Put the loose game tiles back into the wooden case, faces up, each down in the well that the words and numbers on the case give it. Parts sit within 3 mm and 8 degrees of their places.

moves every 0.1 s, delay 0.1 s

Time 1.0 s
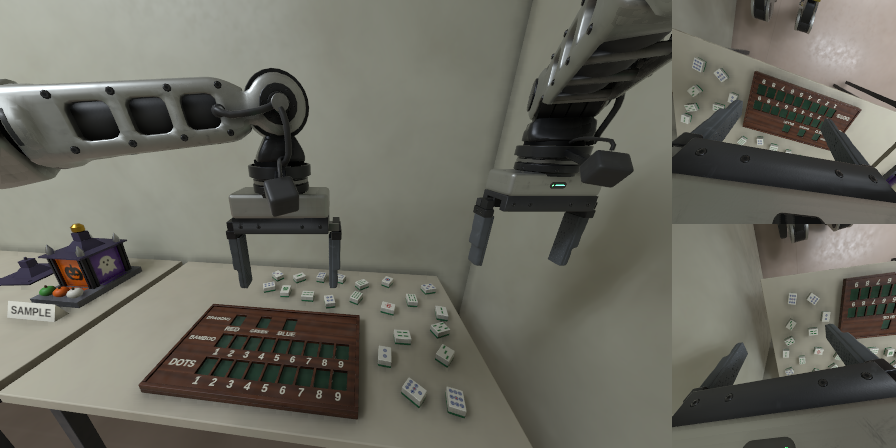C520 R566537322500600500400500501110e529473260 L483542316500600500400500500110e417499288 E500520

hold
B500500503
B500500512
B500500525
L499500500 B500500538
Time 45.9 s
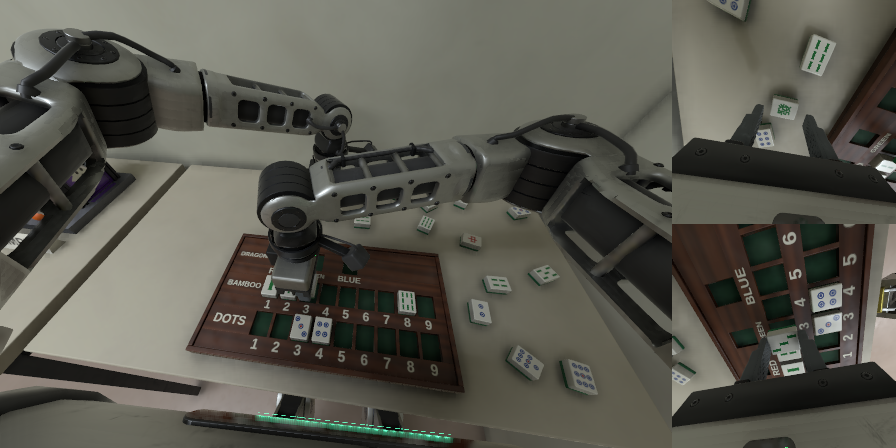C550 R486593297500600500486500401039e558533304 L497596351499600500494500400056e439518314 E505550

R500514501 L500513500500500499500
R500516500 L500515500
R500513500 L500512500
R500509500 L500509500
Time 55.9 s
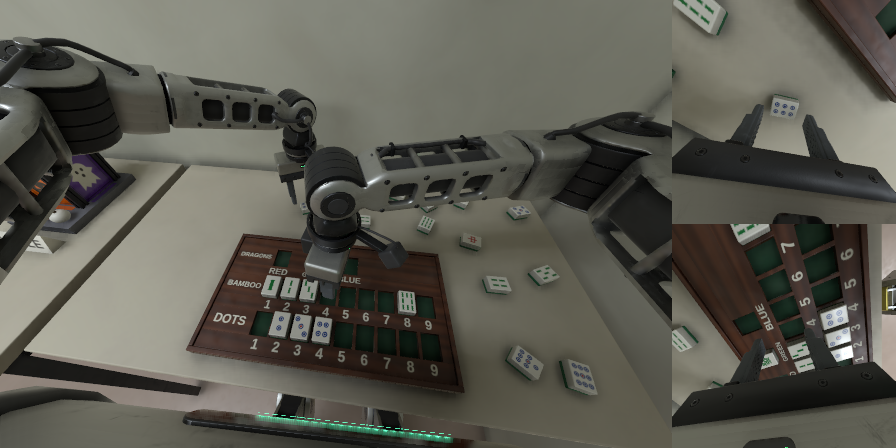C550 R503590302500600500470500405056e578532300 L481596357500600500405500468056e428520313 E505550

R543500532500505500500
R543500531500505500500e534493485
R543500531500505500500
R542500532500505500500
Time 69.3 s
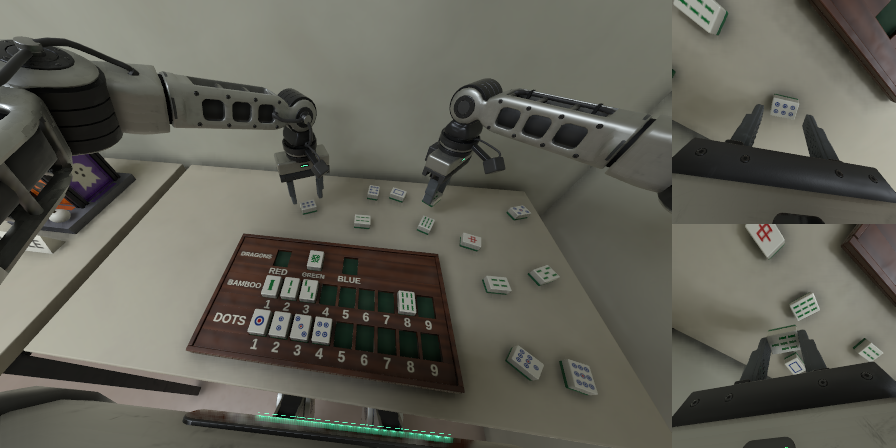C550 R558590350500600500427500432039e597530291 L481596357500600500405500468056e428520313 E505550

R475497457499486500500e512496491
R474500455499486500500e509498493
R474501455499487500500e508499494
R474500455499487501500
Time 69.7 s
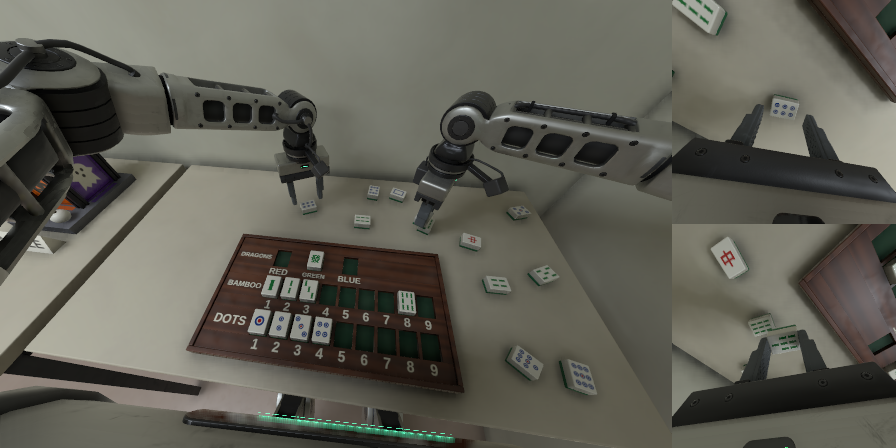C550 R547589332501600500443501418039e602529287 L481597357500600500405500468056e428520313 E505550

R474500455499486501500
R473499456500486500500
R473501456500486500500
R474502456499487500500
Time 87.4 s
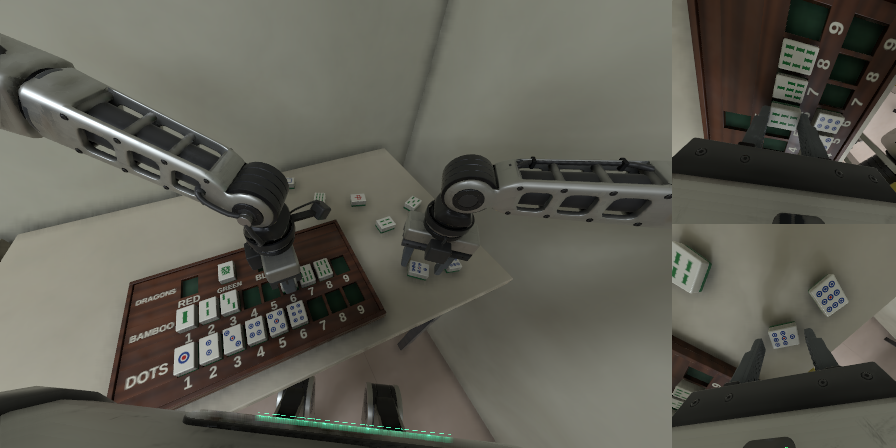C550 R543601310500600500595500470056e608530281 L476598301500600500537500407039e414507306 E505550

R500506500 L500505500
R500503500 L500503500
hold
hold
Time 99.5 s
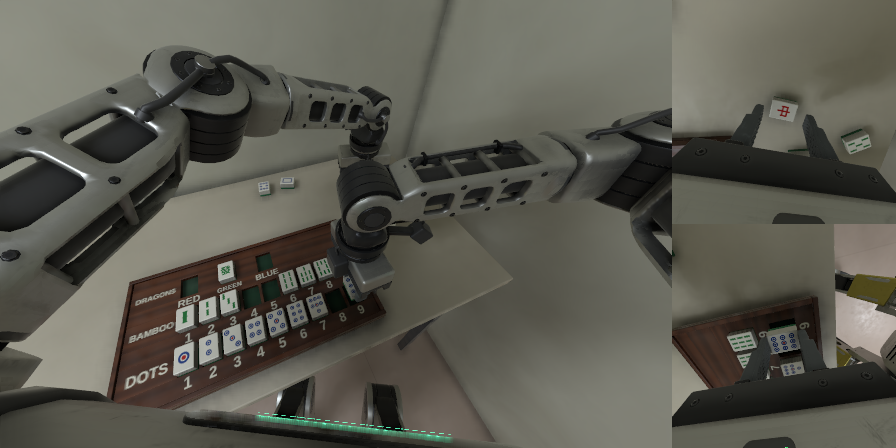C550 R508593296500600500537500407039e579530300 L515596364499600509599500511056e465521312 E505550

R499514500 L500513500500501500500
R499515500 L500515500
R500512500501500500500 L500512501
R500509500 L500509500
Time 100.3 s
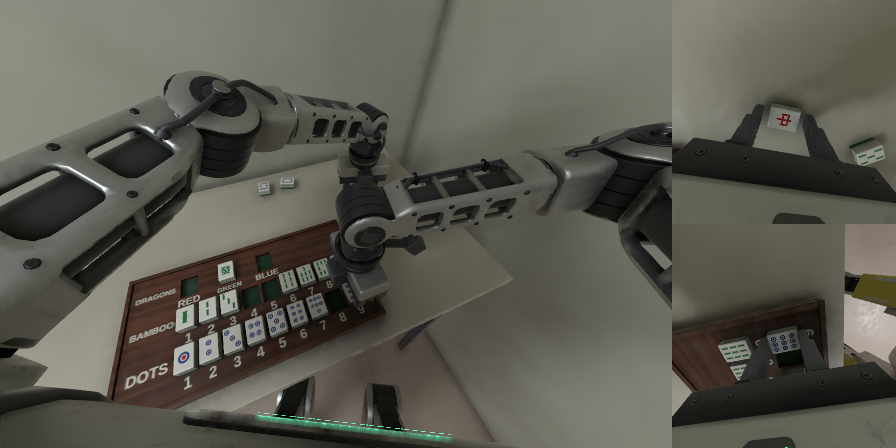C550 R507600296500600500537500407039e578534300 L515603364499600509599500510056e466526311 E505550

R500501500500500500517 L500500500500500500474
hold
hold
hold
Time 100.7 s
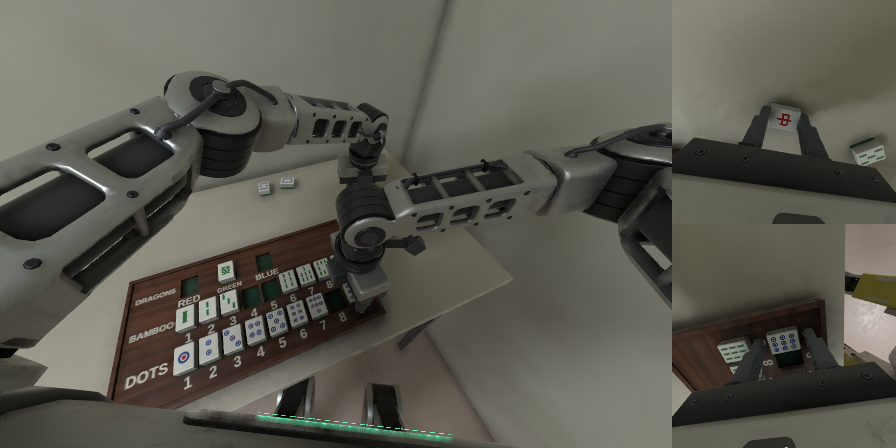C550 R507600296500600500537500407056e578534300 L515603364499600509599500510039e466526311 E505550

R500499500 L500497500500501500500
R500492500500503500500 L500487500500503500500
R500485501500506500500 L499477500500507500500
R502483504500510500500 L495473497500511500500
R505484507500512500500 L489474493500514500500
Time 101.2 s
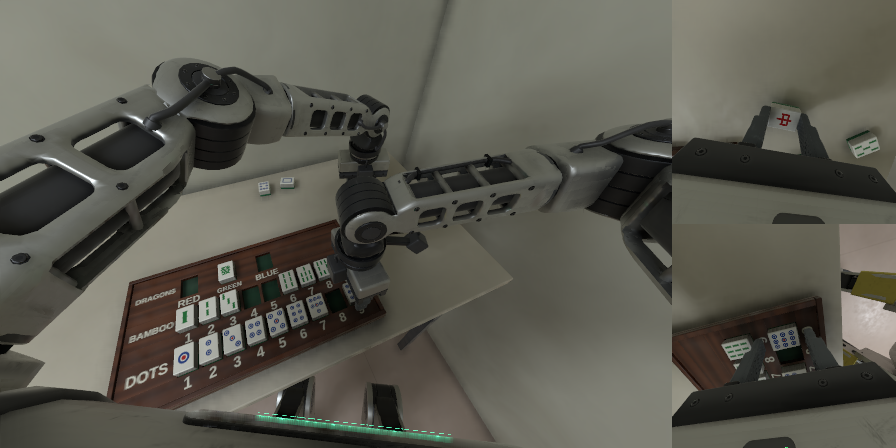C550 R507596297500600500531500405056e579531300 L514597364499600509600500503039e463520312 E505550

R510488514500513500500 L480479485500515500500
R515492522500514500500 L470486478500516500500
R519495528500514500500 L461493472499516500500
R522497532500514500500e516493493 L456496468499516500500
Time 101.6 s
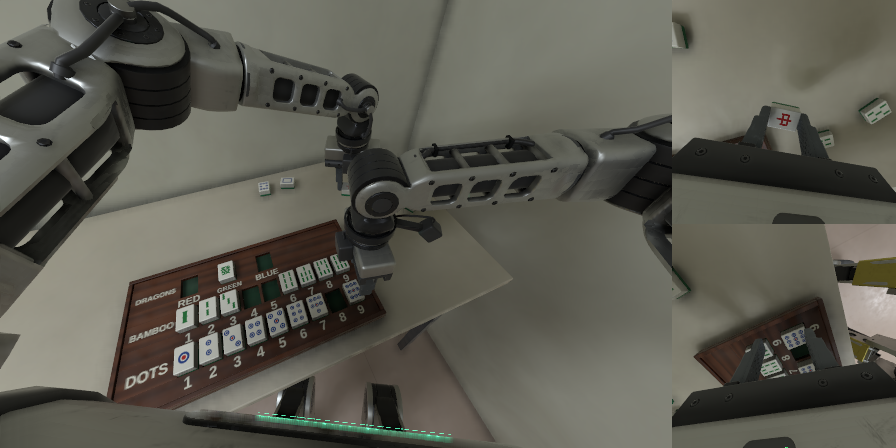C550 R511592302500600500514500401056e583530298 L506589358501600510599500483039e450511313 E505550

R523499533500514500500 L455499467499515500500
R522500532500514500500 L455500466499515500500e450485487
R522500532500514500500 L454500467499516500500e452487484
R522500532500514500500 L454500467499516500500
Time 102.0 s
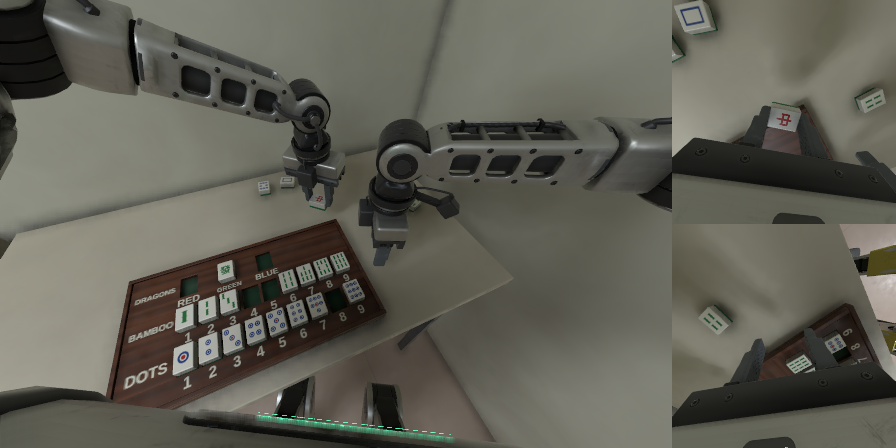C550 R522591317500600500491500400056e591528295 L485588342504600509591500458039e422502308 E505550

R523500533500513500500 L454501466499516501500e449502478
R523501533500513499500 L454501466500516501500e445511473
R523500533501514499500 L454501467500515500500e445518468
R522500532501514500500 L454501468499515500500e448520463
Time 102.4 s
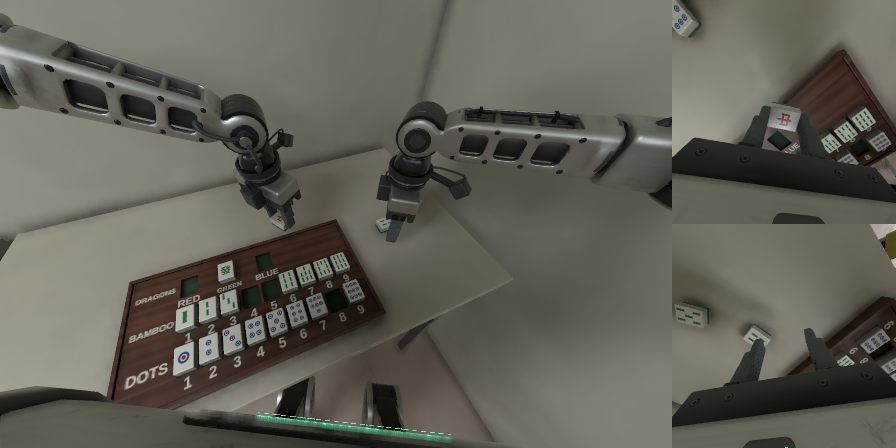C550 R532591332500600499471499404056e593528294 L465588328506600508578500438039e398505296 E505550

R522500533500514500500 L454501467499516501500e451523457
R522500533500514500500 L454500467500516501500e455524450
R522500532501514500500 L454501467500515500500e458528442
R522502532501513500500 L455502468499515500500e466528439
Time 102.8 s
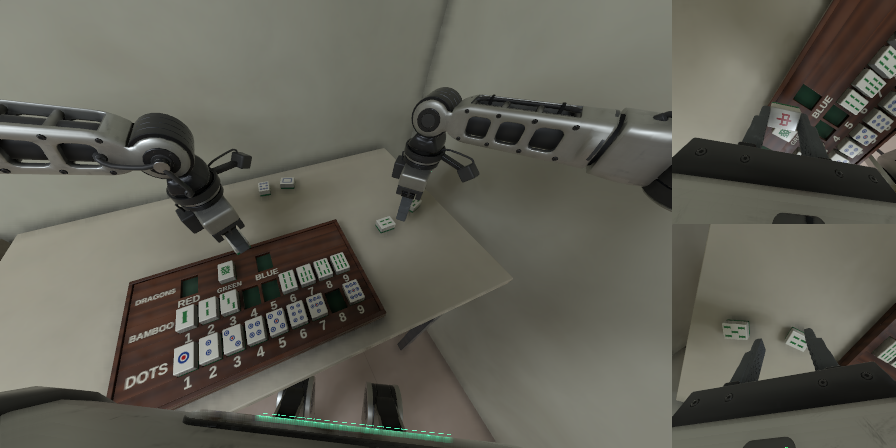C550 R542591346500600499451499413056e592528294 L446588314507600506562500421039e378516275 E505550

R520505529500513500500 L459505470499516501500
R517508525500513499500 L465508475499515501500
R512510518501511499500 L475510482499512501500
R507512511501508500500 L485511489500509500500
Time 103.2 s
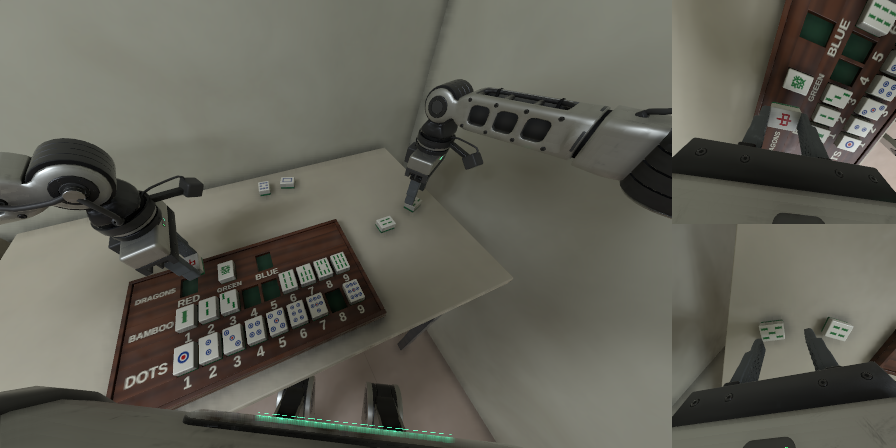C550 R550593357500600499435500424056e587530297 L429590303508600504543500410039e370525253 E505550

R503508505500504500500 L493507495500505500500
R501503502
hold
L500500500
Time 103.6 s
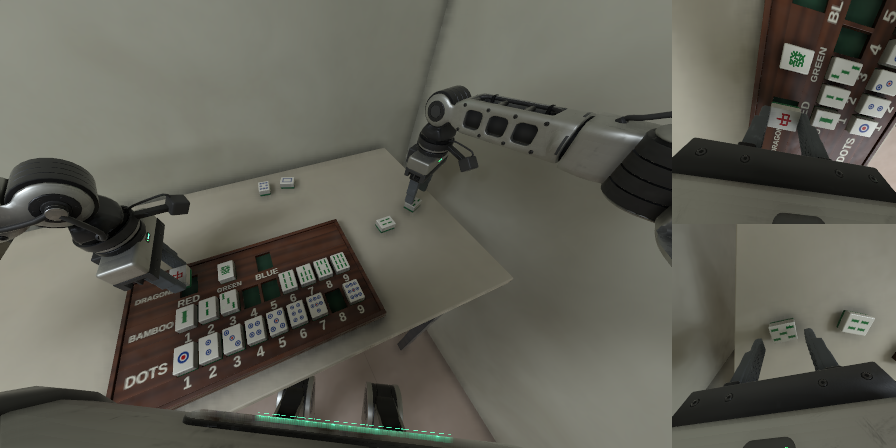C550 R551596359500600499431500427056e586531297 L426593301508600503537500407039e370527250 E505550

R500501500 L500501500
R501506500 L500507500
R501513499 L501513500
R501515499 L501515499
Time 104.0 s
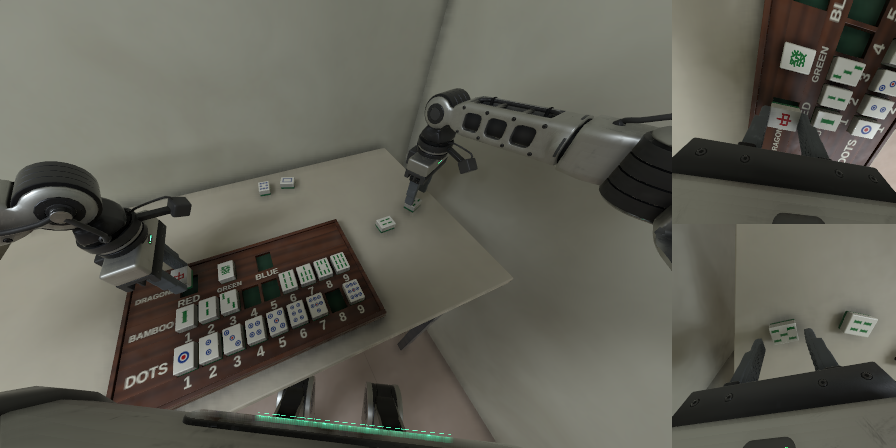C550 R552599359500600500431500427056e586533297 L427596301508600503537500407039e370526251 E505550

R500512500 L500512500
R499508500 L500509500
R500506500 L500506500
hold
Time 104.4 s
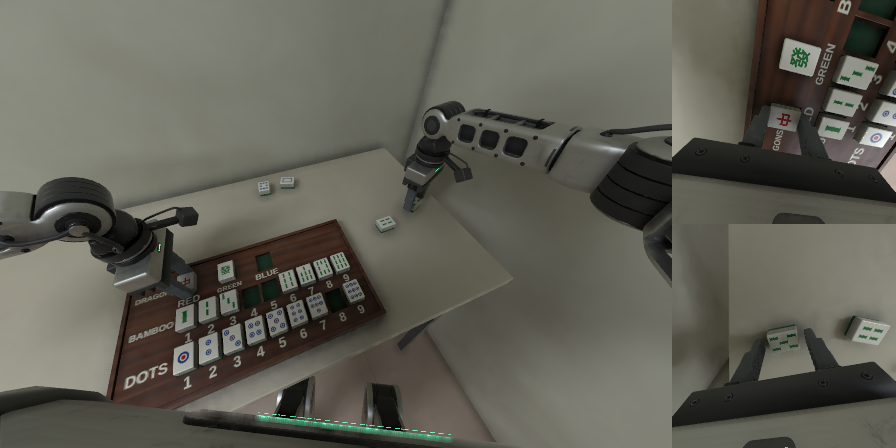C550 R552603359500600499431500427056e586535297 L427600300508600503537500407039e370526252 E505550

hold
R499499500501500500474 L500501500500500500517
hold
hold
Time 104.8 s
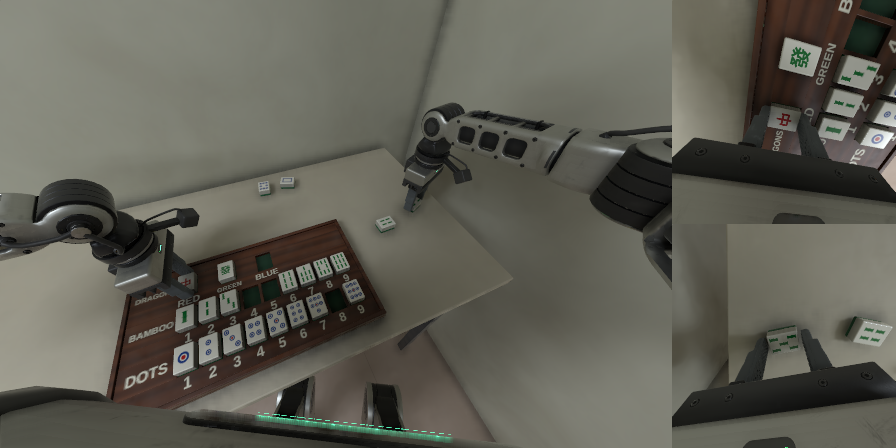C550 R552603359500600500431500427039e586535297 L427600300508600503537500407053e370526252 E505550

hold
R500498500 L500498500
R500488500500498500500 L500492500500497500500
R500477500500494500500 L500485501500494500500
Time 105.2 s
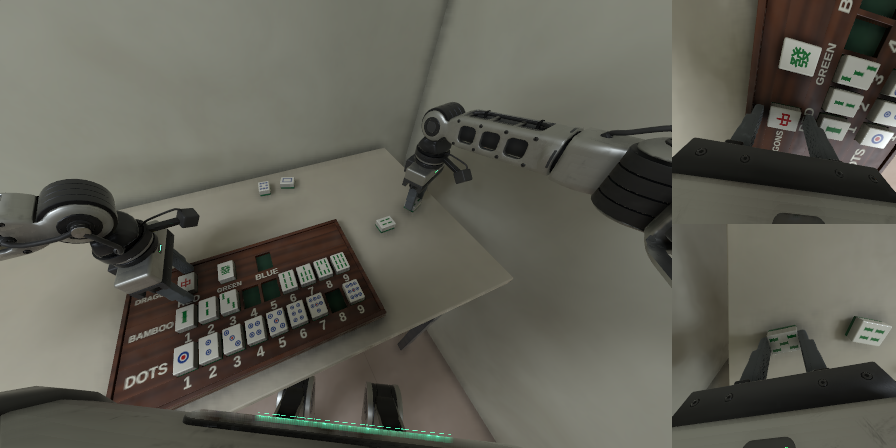C550 R552602359500600500432500427039e586535297 L427600300508600503537500407056e370526252 E505550

R496473497500490500500 L502482504500490499500
R490475492499488500500e502484501 L505482510501487499500
R480480485499487500500 L509487519501485499500
R471486479500486500500 L513491529500485499500
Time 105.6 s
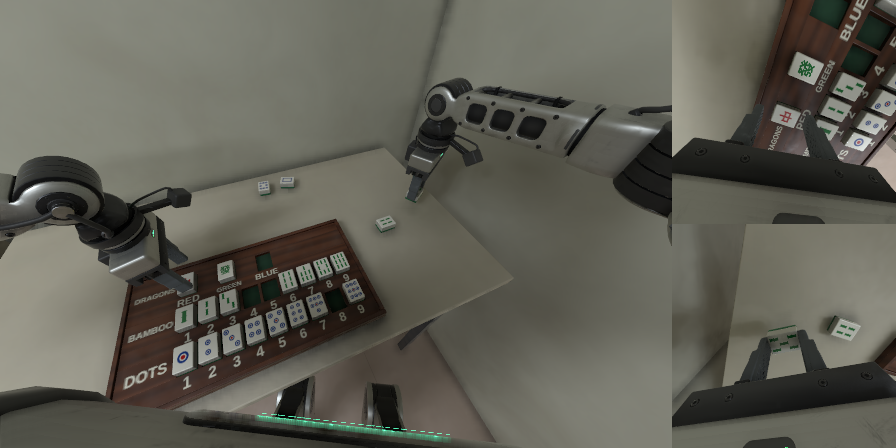C550 R549591357500600500443500418039e587529297 L428592304508599506552500415056e370526252 E505550

R463492474500486500500 L517495536500486499500
R459496470500486500500 L519498540501486499500
R456498468499486500500 L519499542501485499500
R456499468499486500500 L519499543501485499500
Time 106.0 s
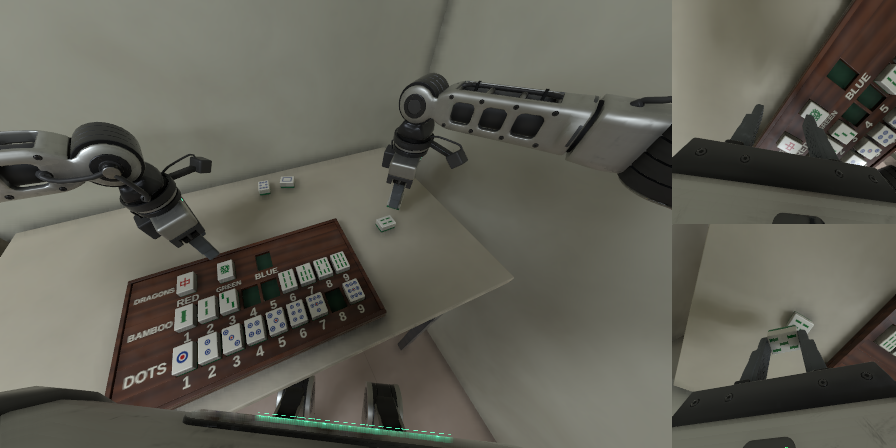C550 R530587344501600500464501407039e585526298 L436590321508599508571500430056e377519273 E505550

R457501468500486501500 L520500542501486499500
R457501468500486501500e481499507 L519500542502486500500
R457500468499487500500e475497509 L519500542502485500500e525496533
R456500469499487500500 L519500542502485499500e526500530
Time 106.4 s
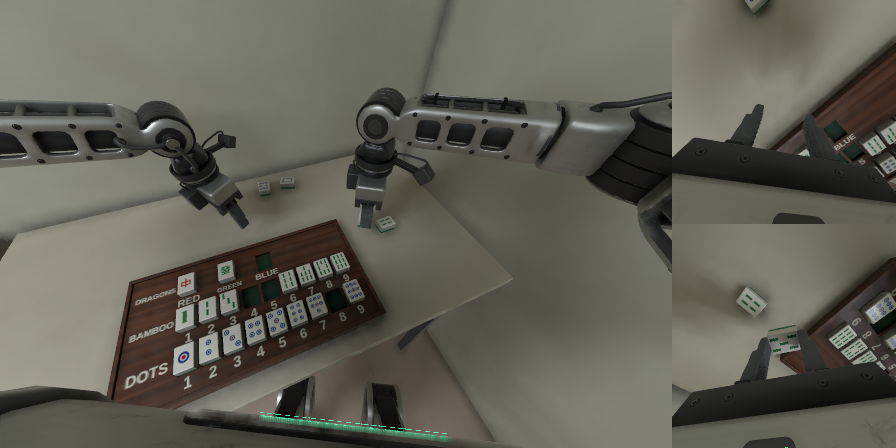C550 R513589332500600500482500402039e580528300 L444591337507599511583500445056e385518285 E505550

R457501469500486500500 L519501542501486499500
R457499468500486501500 L519499543501486500500
R457500468500486500500 L519500542501486500500
R456500469500486500500 L519500542502486500500
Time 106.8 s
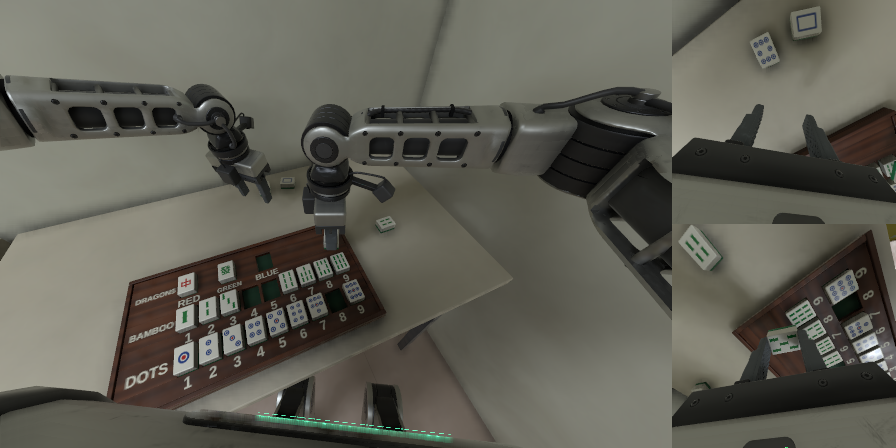C550 R495588318500600500502500400039e567527303 L452591356505599513593500464056e398517298 E505550

R456500469500486500500 L518501541502485500500
R458501469500487501500 L518502541502485500500
R461504472500487501500e462502497 L517505538502486500500
R467507476500487500500e467501496 L514508532502486500500
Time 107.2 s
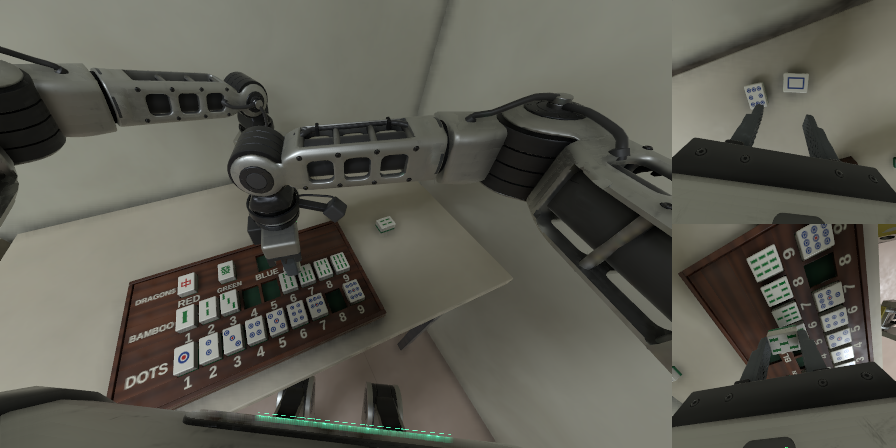C550 R476589305500600500522500403039e550529304 L461591373502599516599500485056e414520308 E505550

R476510482500489500500 L509511523502488500500
R486511489500492500500 L505513514501492500500
R494506496 L502507507501496500500
R498503499500499501500 L500503502
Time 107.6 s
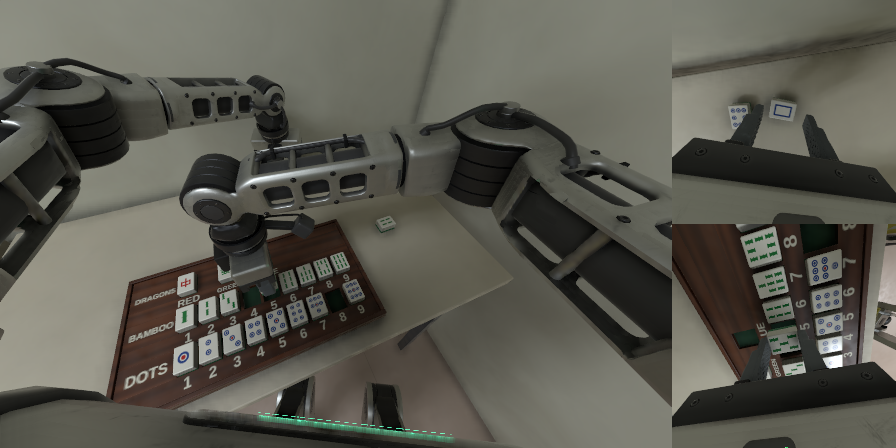C550 R467593298501600500536500407039e538530303 L465596382500599517600500501056e427525313 E505550

hold
hold
hold
hold
R500506500 L500507500
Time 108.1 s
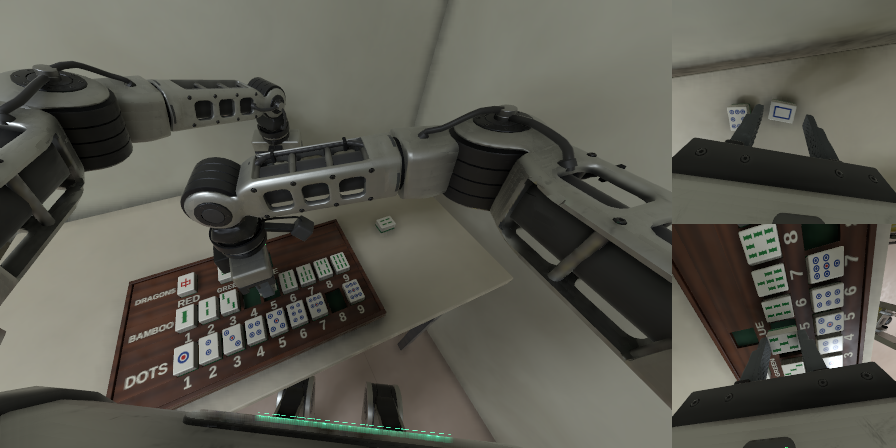C550 R467593298500600500537500407039e539531303 L465596382500598518600500501056e427525313 E505550

R500513500 L499513500
R500515500 L499515500
R500512500 L499512500500499500500
R500508500 L500509500
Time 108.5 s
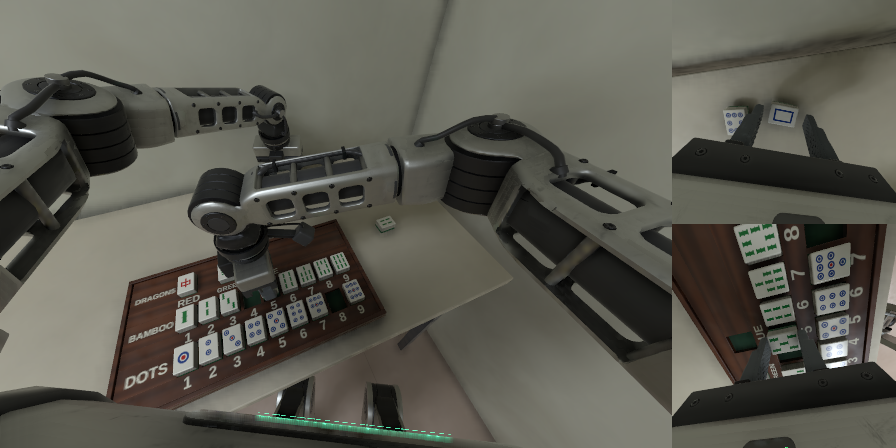C550 R467598298500600500536500407039e539533302 L464601382500598517600500501056e428528313 E505550

R500506500 L500506500
L500503500
R500501500
hold
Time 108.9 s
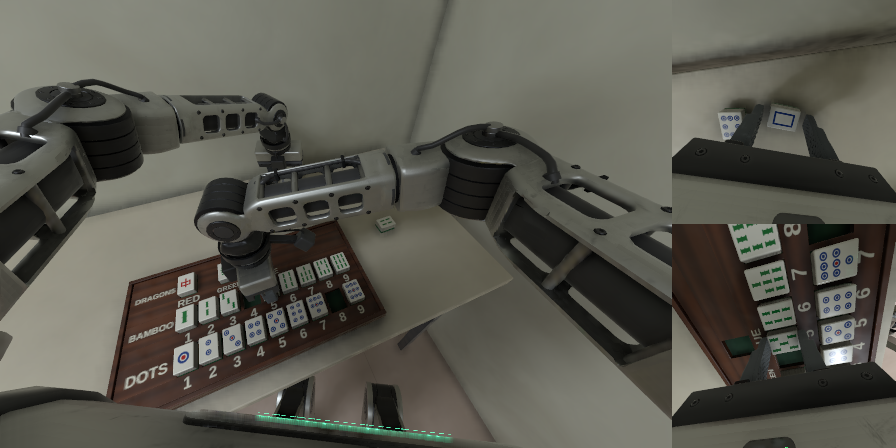C550 R467600298500600500537501407039e538534302 L464603382500598518600500502056e428529313 E505550

R500500500499500500517 L500500500500500500474
hold
R500500500500500500500
hold
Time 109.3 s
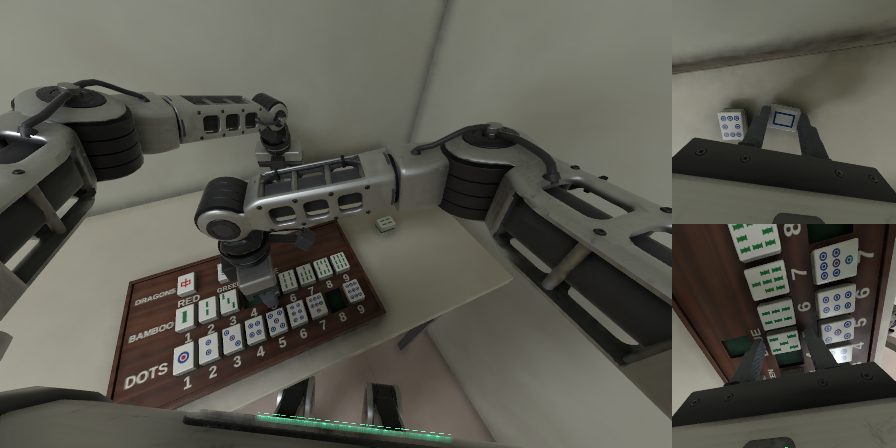C550 R467600298500600500537500407056e538534302 L464603382500598518600500502039e428529313 E505550

R500496500500502500500 L500494500500502500500
R500489500500505500500 L500483500500505500500
R502484501500510500500 L500475498500508500500
R505483503500516501500 L500474495500512500500
R511485508500518501500 L500478489500514500500
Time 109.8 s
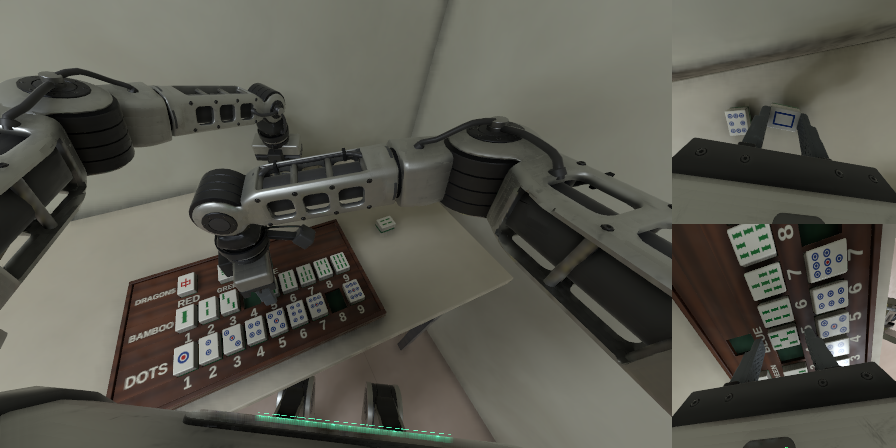C550 R467596298500600500529500404056e539533302 L464597382501598518600500495039e426526313 E505550

R518489513500519501500 L500484480500515500500e479485494
R524494517500519501500 L499490473499515500500e476485491
R529497520500519501500 L498494468499514500500e473491489
R532498522500519501500 L499498466499514500500e474494488
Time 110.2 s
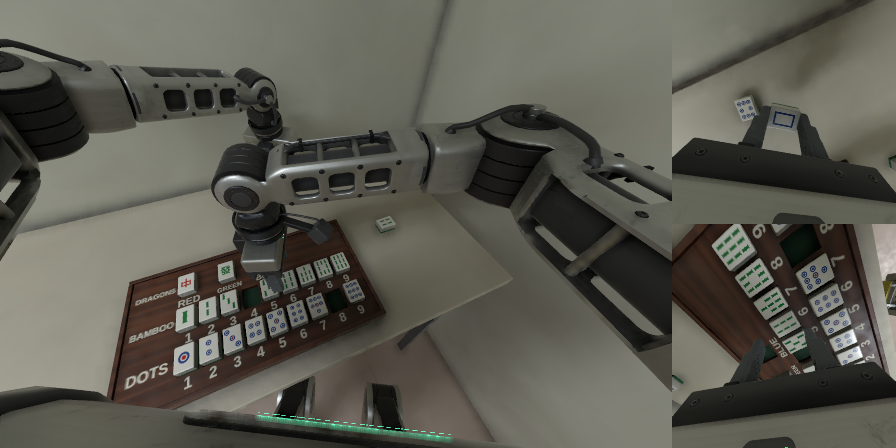C550 R476591304498600500498500400056e551531304 L464589372505598517596500471039e414519309 E505550

R532499523500519501500 L499499465500514500500
R532500522500519501500 L499500465500515500500
R533500522500519501500e532497497 L498500465499515500500
R533501522500519501500e530495496 L498500465499515500500
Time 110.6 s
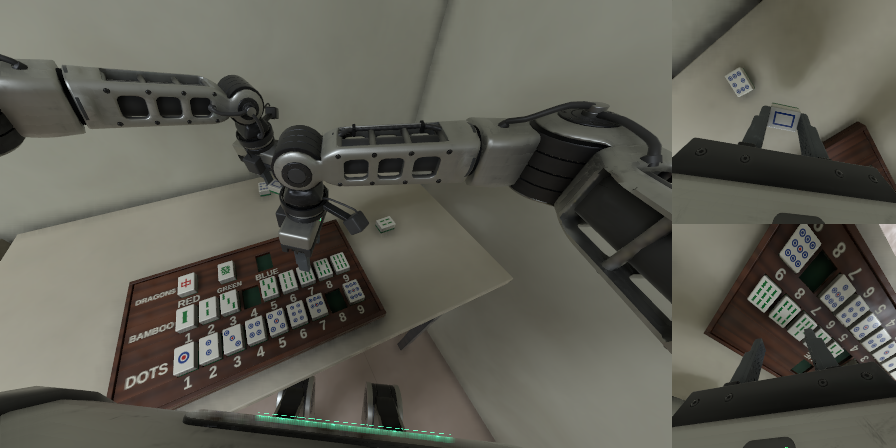C550 R488591313496600501473500404056e562531304 L463589359508598516588501453039e406517304 E505550

R533500523500518500500e527498495 L499500465500514500500
R532500522500518500500e526499494 L499500465500514500500
R532500522501519501500 L499500466499515500500
R532500523501519501500 L498500466499515500500
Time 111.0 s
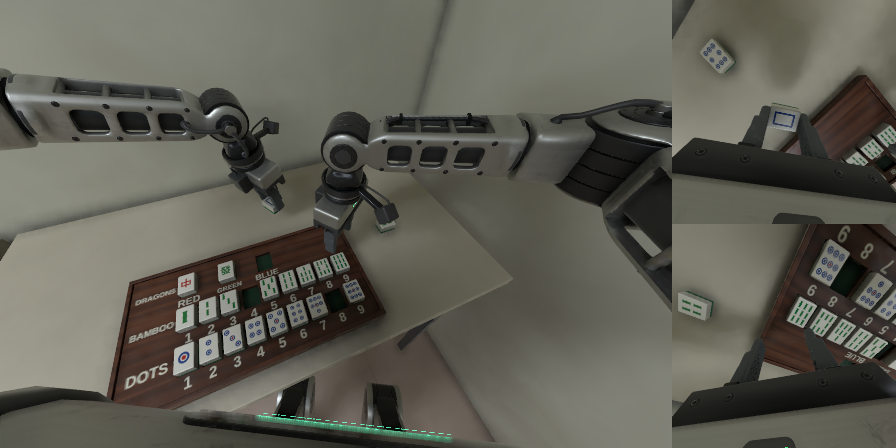C550 R502591322496600502448500415056e574529302 L463589344511598514576501435039e398517299 E505550

R532500523501519501500 L498500465499514500500
R533501522501519500500 L498501465500514500500
R533502522501519500500 L499502465500515500500e487498487
R531504521501519500500 L499503467499515500500
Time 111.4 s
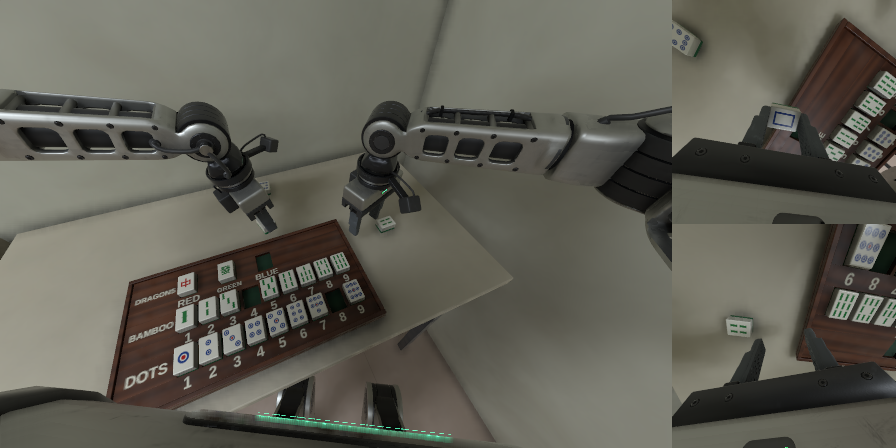C550 R518591333496600505423500436056e586530297 L462589327514598511558501419039e390517291 E505550

R527506520501519501500 L499504470499514500500
R521509516501516501500 L499507476500513500500
R514511510501513500500 L499509485500510500500
R508510505500508500500 L500508492499506500500
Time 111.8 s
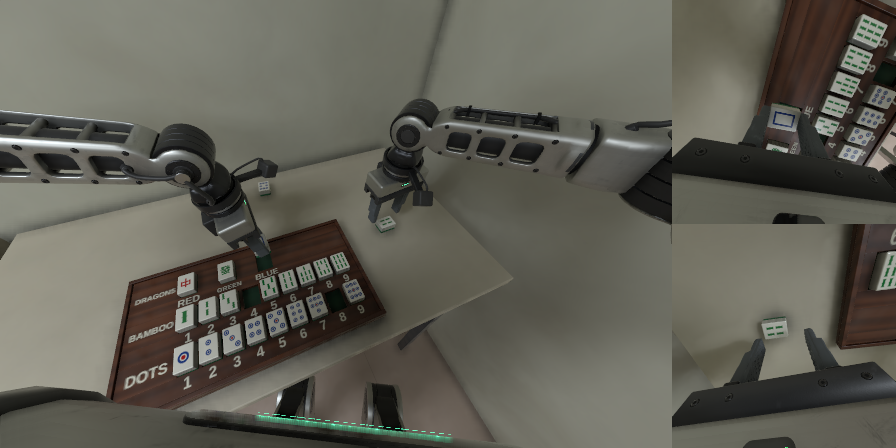C550 R528593340496600507411500455056e590531295 L461591316516598508542501409039e387518288 E505550

R503506502500503500500 L500504497
L500501499500501500500
hold
hold
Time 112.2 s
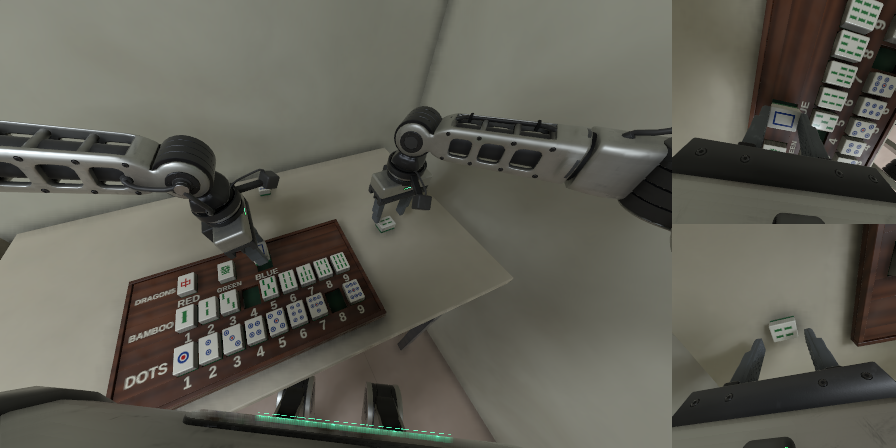C550 R530596342496600508407500462056e590532295 L461593314516598506537500407039e387519288 E505550

R500506500 L500507500
R500512499 L500513500
R500515499 L500515500
R500512499500501500500 L500512500
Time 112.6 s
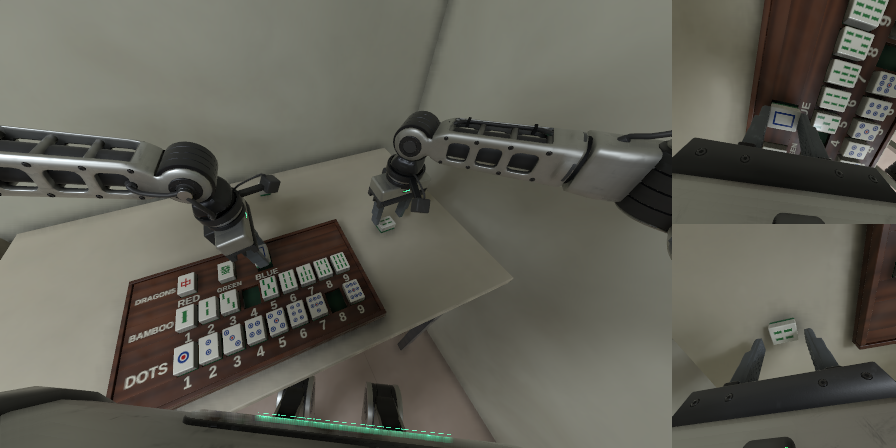C550 R530599341497600508408500462056e590534295 L461596314516598506537500407039e387520289 E505550

R500509500 L500509500
R500506500 L500505500
L500503500
hold
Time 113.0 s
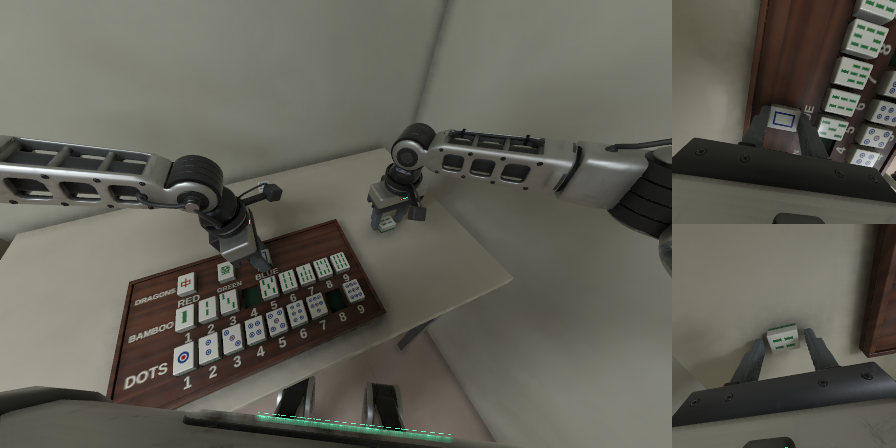C550 R530603341497600508407500463056e590536295 L461600314516598506537500407039e388522289 E505550

hold
R500500500500500500474 L500501500500500500517
hold
L500500500
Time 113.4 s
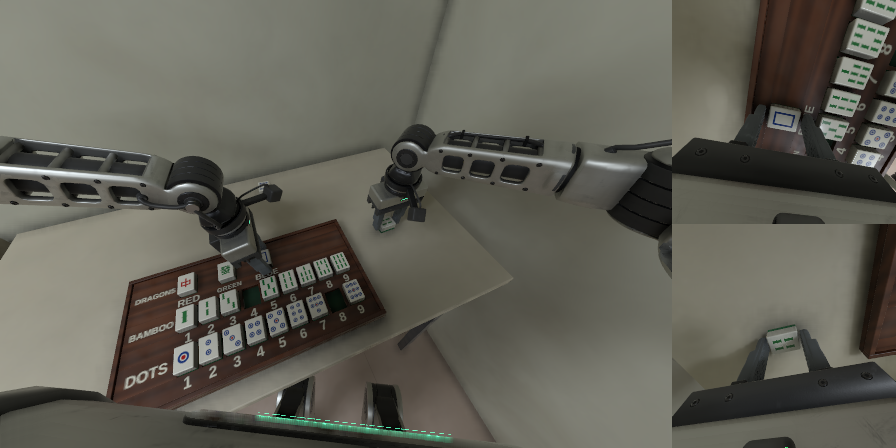C550 R530603341497600508407500463039e590536295 L461600314516598506537500407056e388522289 E505550

hold
R500494500500498500500e500493501 L500495500
R500482500500494500500 L500489500500500501500
R497474499500489500500 L499484502500501501500
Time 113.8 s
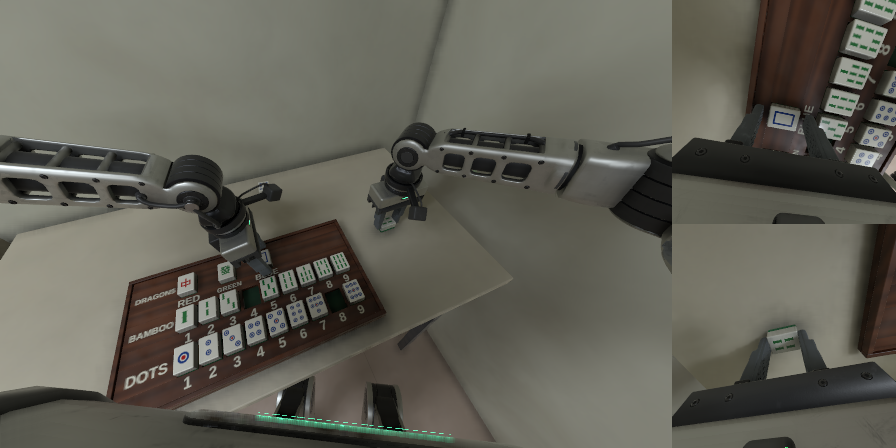C550 R530601341496600508408500461039e590535295 L461599314516598506537500407056e388522289 E505550

R494473496500484500500 L499483505499501502500
R487477492500482500500 L497486511499501502500
R479484487500481500500 L496490517499502502500
R471490482500481500500 L495494524499502502500
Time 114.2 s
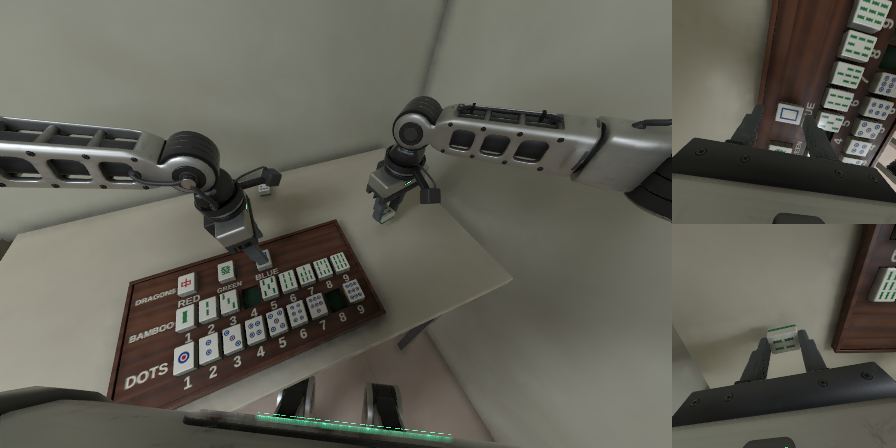C550 R525590338494600507422500437039e589529296 L460592319513599505535500406056e388518290 E505550

R466494478500481500500 L494497529499501502500e509495509
R463498476500481500500 L494499531500501502500e509495509
R463500475500481500500 L493499532500502502500
R463500476499481500500 L493500531499502502500
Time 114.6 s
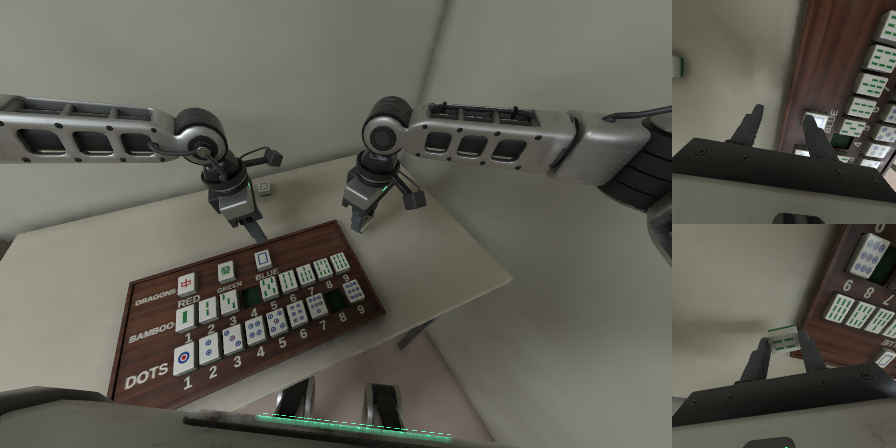C550 R510589328493600505443500418039e581529299 L458591332510599504533500405056e392517294 E505550

R463500476499481500500e475498508 L493500531499501502500
R463500476500481500500 L493501531500501502500
R463500475500481500500 L494500532500502502500
R463500475500482500500 L494500532500502502500
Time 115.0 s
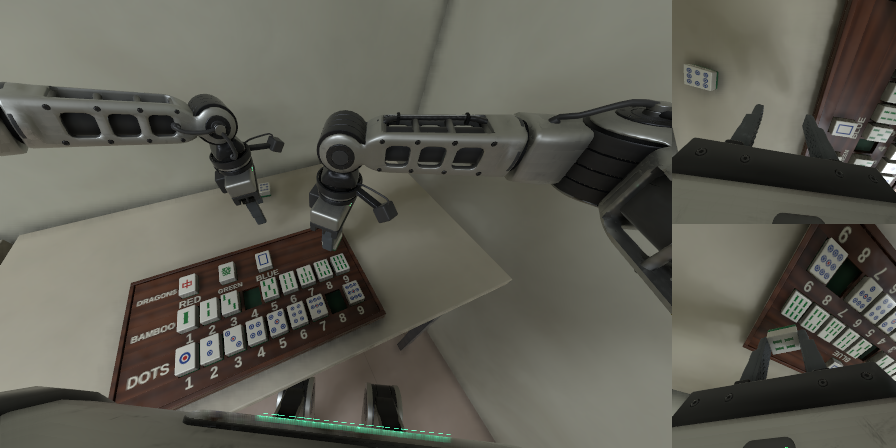C550 R495590319492600503465500406039e572530302 L455592343508600502531500405056e396518297 E505550

R463500476500482501500 L493500532500501502500
R463500476500481501500 L493500531500501502500
R463500476500481500500 L493500531500501502500
R464500476500481500500 L493500531500501502500
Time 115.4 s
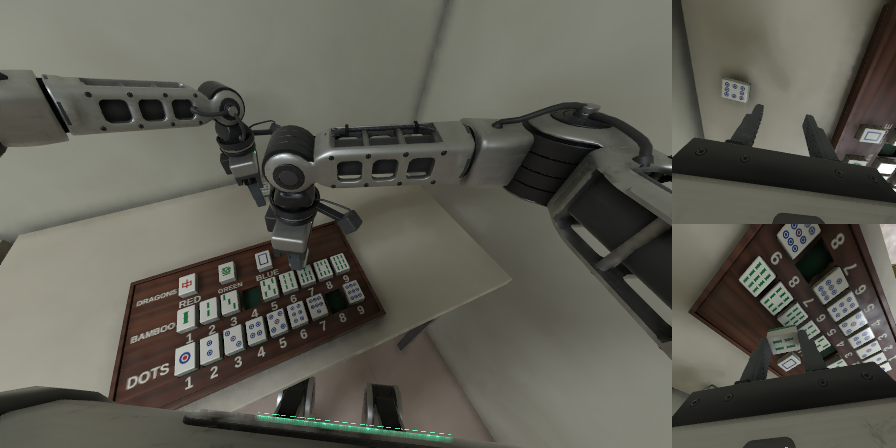C550 R479590309491600501492500400039e558531304 L452592357505600501529500404056e403519303 E505550

R464500476500481500500 L494501532500502502500
R465502477500481501500e464500496 L494503530500502503500
R469505480500481501500e468500495 L494506527500501503500
R476508484500483500500 L495509521500501502500
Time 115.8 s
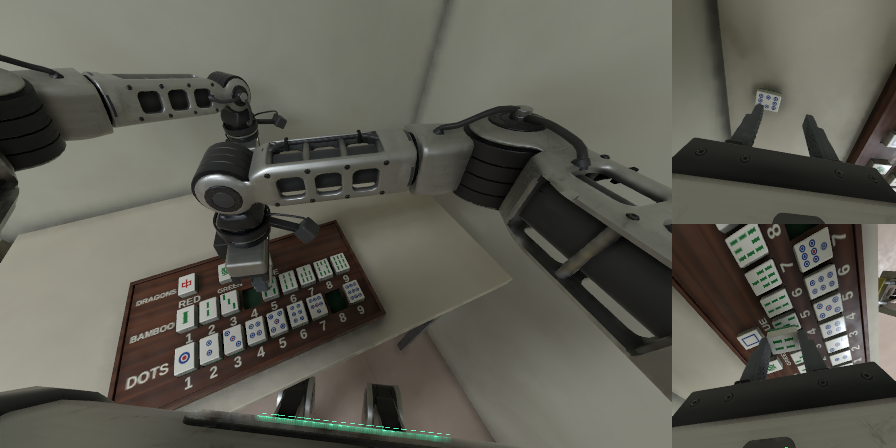C550 R463590298492600498524500403039e539531303 L449593371501600500526500404056e415522309 E505550

R484509489500487500500 L497511514500501501500
R492508494500492501500 L498509508
R497504498
hold
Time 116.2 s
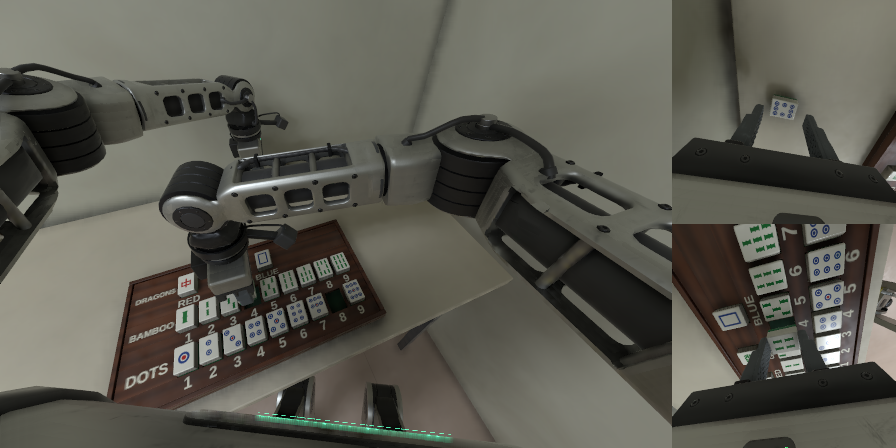C550 R458593294492600497537500407039e535532301 L449596375501600500526500403056e420525311 E505550

hold
L500500500500500501500
hold
hold
